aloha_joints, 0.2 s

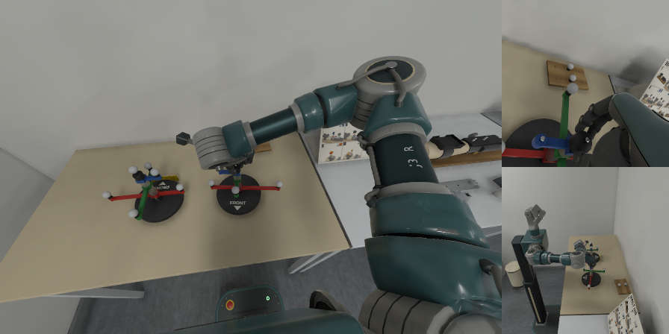R joints 100 22 -108 118 -118 96 -51, 480 -13 184, 1 0 -100, 85 -53 1, 19, tips 12 28 124, 25 62 125, 5 62 125, -10 43 56, -22 42 51. Torso joints 798. Base. Head -8 52. Camera 129 -12 633, 61 -8 -79, -14 -99 0
[1.751, 0.388, -1.885, 2.055, -2.060, 1.679, -0.898, 0.20, 0.012, 0.028, 0.124, 0.025, 0.062, 0.125, 0.005, 0.062, 0.125, -0.010, 0.043, 0.056, -0.022, 0.042, 0.051, 0.798, 0.000, 0.000, 0.000, -0.139, 0.907]

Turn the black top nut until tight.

[1.735, 0.353, -1.859, 2.000, -1.986, 1.756, -0.789, 0.04, 0.021, 0.061, 0.111, 0.021, 0.045, 0.118, 0.005, 0.049, 0.119, -0.011, 0.042, 0.056, -0.021, 0.041, 0.051, 0.799, 0.000, 0.000, 0.000, -0.138, 0.907]
